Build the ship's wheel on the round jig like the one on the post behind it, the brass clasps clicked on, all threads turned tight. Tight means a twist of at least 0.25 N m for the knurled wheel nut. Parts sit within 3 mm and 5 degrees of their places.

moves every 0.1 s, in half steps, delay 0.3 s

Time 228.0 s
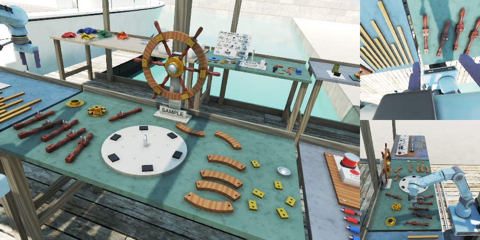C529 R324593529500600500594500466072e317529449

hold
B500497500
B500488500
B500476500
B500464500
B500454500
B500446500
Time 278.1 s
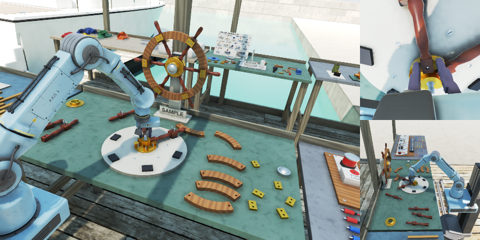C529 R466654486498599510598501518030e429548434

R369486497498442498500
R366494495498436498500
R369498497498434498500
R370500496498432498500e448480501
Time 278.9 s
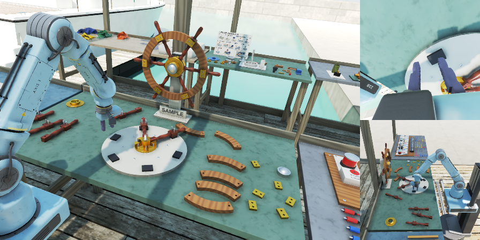C529 R421647484495600504559500580034e411536430

R374500496500428498500
R372500496502426498500
R370500496502428498500
R371502498500430498500
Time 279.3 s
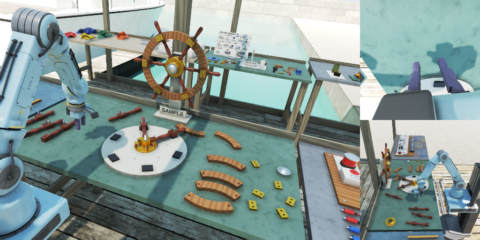C529 R393647482496600500507501600034e400533431

R369500499500432498500
R371500498502436498500
R379504497502444500500e438514518
R391508498502454500500e442516519
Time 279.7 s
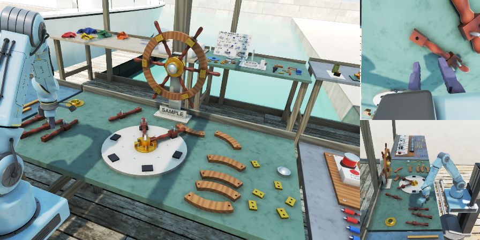C529 R365647481498600499454500589034e389534433

R423510498502468500500
R451512498500480500500
R476510501500492500500
R492508501
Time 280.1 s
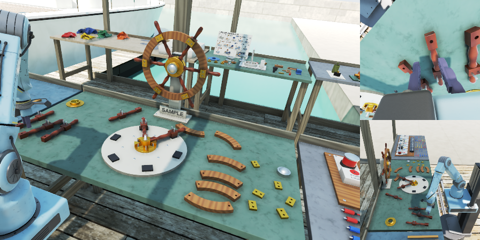C529 R340648480500600500423500564034e377537437

hold
hold
hold
R504506499
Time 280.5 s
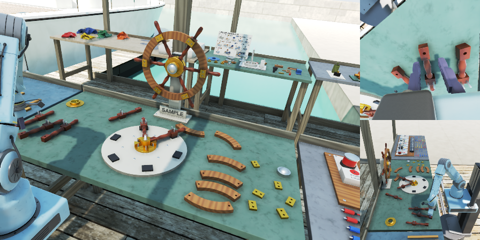C529 R335650480500600500420500559034e373539440

R506516499500498500500
R504534499
R500546500
R498536500
R500518500
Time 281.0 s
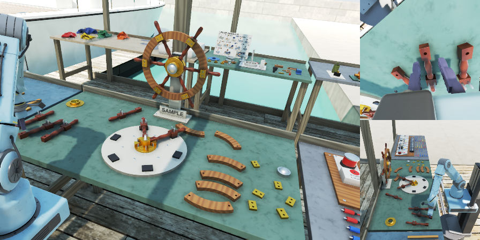C529 R336652480500600500419500559034e373540441

hold
hold
R500500500500500500466
hold
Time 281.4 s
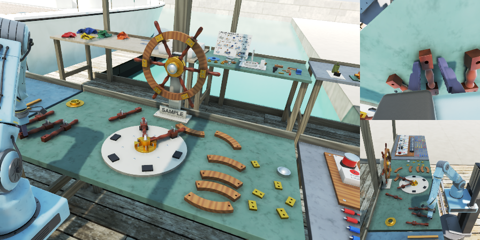C529 R336659480500600500419500559034e371544444

hold
hold
hold
hold
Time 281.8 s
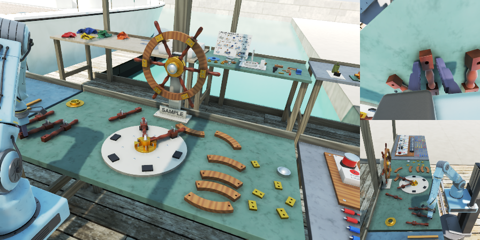C529 R336659480500600500419500559025e371544445

hold
hold
R498488500
R500470500500502500500
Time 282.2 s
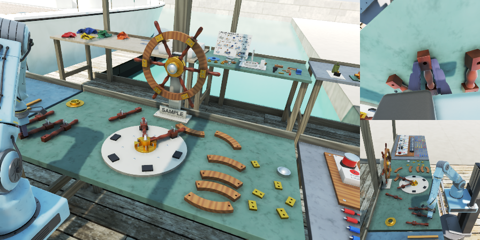C529 R336659480500600500419500559021e371544445

R510438501500510500500
R526414499500522500500
R560418494500544500500
R592440490500564498500
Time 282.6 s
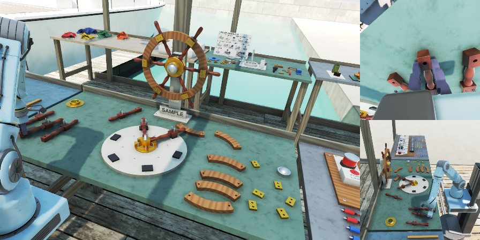C529 R336656480500600500420500559021e372542443

R608466490498576498500
R611484488498580498500
R611496488498584498500
R609500488496586499500
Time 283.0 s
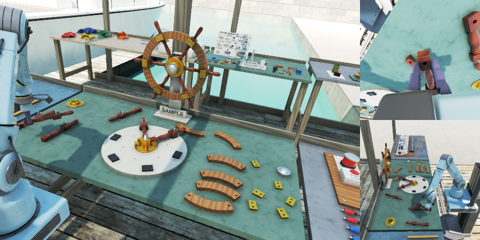C529 R348640480500600500442500581021e379532431

R607500488496586499500
R606500491498586498500
R605500489498586500500
R605500489498588500500
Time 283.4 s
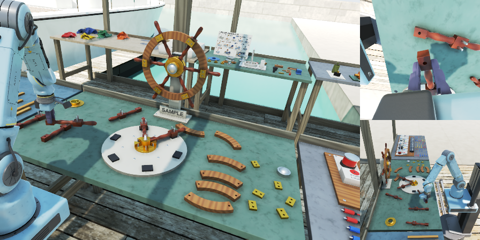C529 R372638477499600497502503600021e387528424

R604498491498588500500
R602498491498588500500e522504499
R606500491498588502500e523506503
R606500491498588502500
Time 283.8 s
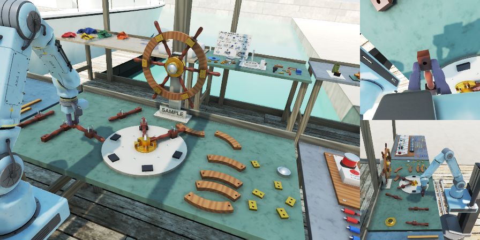C529 R395638475497600497563505578021e393527422

R608500490498586502500
R608500490500584502500
R610500490500582500500
R614502490500582500500
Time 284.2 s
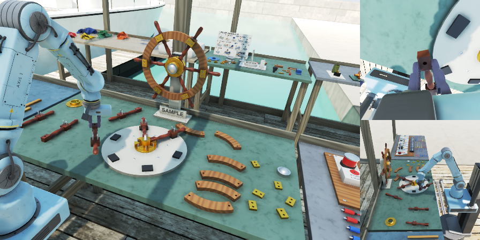C529 R418638473493600499597507522021e399528422

R616508491500580502500
R612514490500572502500
R590524491500554500500
R560532494502536500500
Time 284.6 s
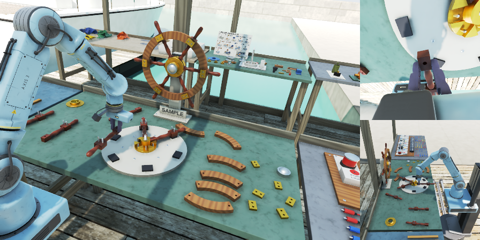C529 R442638471493600503591508459021e407531425

R530530498502518500500
R508524499
R498514498
R498508500
